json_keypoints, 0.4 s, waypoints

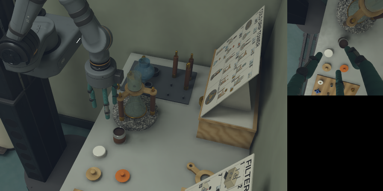R 355 -116 971, 0 0 -100, 48 88 0, 68. Camera 726 -842 1852, -21 67 -72, 95 30 0
{"arm": {"points": [355.5, -116.1, 1090.5, 334.0, -154.4, 970.4, 376.4, -76.8, 970.6]}}

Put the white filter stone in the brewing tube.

{"arm": {"points": [337.7, -177.4, 978.3, 316.6, -216.2, 858.3, 358.8, -139.2, 858.2]}}
